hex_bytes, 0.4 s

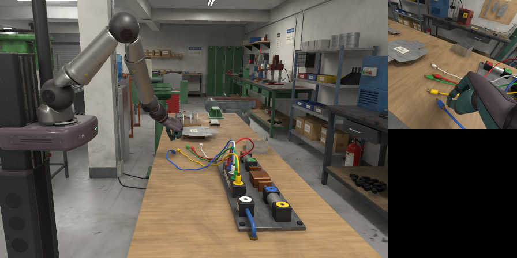R -92 358 1364, -8 91 41, 98 0 19, 0, tips 14 38 125, 18 48 125, 7 44 66, -10 41 59, -22 41 54. Base. Camera 450, 0 22 97, 100 -1 0

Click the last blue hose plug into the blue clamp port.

98579E9F17E192A844FFF7F480E80C7EF81C80C8007F380580180281B8017F2812800800800
